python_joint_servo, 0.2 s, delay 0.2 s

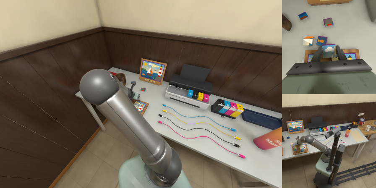R joints -44 37 -44 122 -56 10 110, 567 -43 70, 47 -46 -76, -70 -72 0, 47. Torso joints 524. Base. Head -21 45. Camera 8 121 678, 66 -25 -71, -36 -93 0
arm.servo_j([-0.776, 0.637, -0.773, 2.122, -0.985, 0.177, 1.921])
arm.gripper.move(0.047)
torso.move(0.524)
base.move(0.000, 0.000, 0.000)
head.move(-0.367, 0.788)

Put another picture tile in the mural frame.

arm.servo_j([-0.618, 0.586, -0.521, 2.071, -0.832, 0.318, 1.800])
arm.gripper.move(0.038)
